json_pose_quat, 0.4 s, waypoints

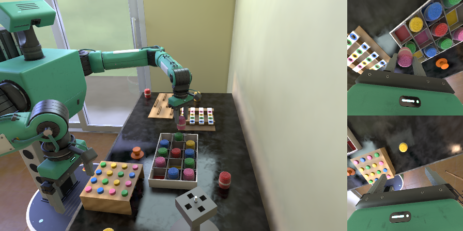R 509 -415 241, 0 0 -100, 0 -100 0, 110. L 648 131 141, 0 0 -100, -58 -82 0, 43. Base. Camera 873 -715 684, -25 82 -51, 96 28 -4
{"right": {"position": [0.509, -0.415, 0.241], "rotation": [0.000, -1.000, 0.000, 0.001], "gripper": 0.110}, "left": {"position": [0.648, 0.131, 0.141], "rotation": [0.001, -0.953, 0.302, 0.001], "gripper": 0.043}, "base": [0.000, 0.000, 0.000]}

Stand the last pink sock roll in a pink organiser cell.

{"right": {"position": [0.509, -0.416, 0.240]}, "left": {"position": [0.650, 0.051, 0.127], "rotation": [0.000, -0.953, 0.302, -0.001], "gripper": 0.038}}
